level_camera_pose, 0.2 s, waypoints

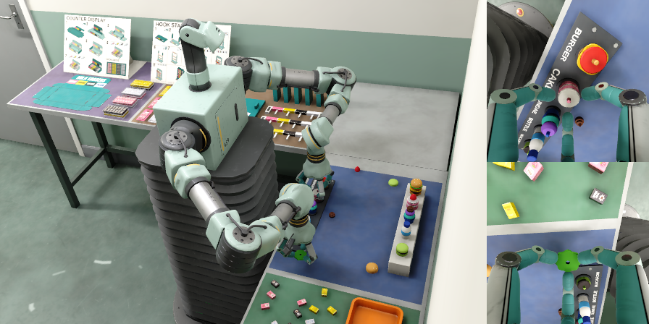R 36 1208 1039, 0 100 0, -57 0 82, 33, tips 0 -25 133, 22 12 132, -20 12 133. L 118 1220 1328, 0 100 1, 79 0 61, 43, tips 0 30 133, 25 -14 133, -25 -15 133. Base. Camera 1262, -7 62 78, 99 11 0
R509802510500600500443500582033t500500500i500500500m500500500 L529805582500600501579500561043t500500500i500500500m500500500 B500500500

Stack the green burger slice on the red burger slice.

R514797526500600500453500588018t500513492i483491488m516490488 L531801587500600500579500561046t500501500i502499500m499499500
